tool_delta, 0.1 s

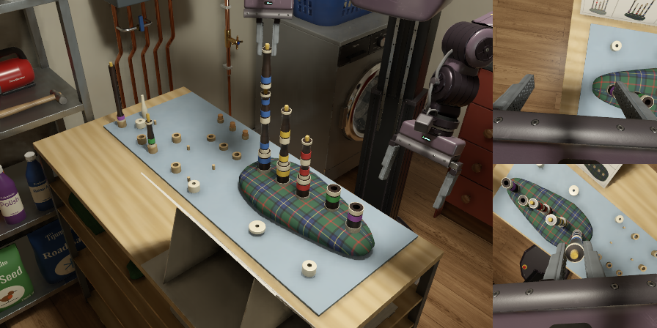R 47 480 1085, -4 95 -30, -99 0 12, 22. L 320 613 736, -25 94 -24, -69 0 73, 110. Base. Camera 903, 0 60 80, 100 0 0

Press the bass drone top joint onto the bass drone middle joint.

R499500505500500500478 B500500500
